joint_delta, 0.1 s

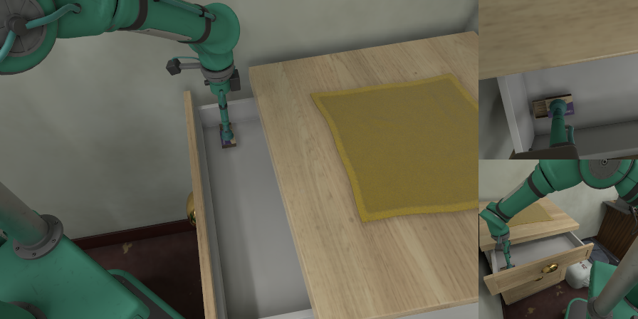R joints -92 30 27 71 -16 60 31, 38 611 743, 0 0 -100, 71 -71 0, 0. Torso joints 462. Camera 442 183 1424, -40 45 -80, 81 58 -7

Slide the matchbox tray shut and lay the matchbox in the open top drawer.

R499504498496499503500500
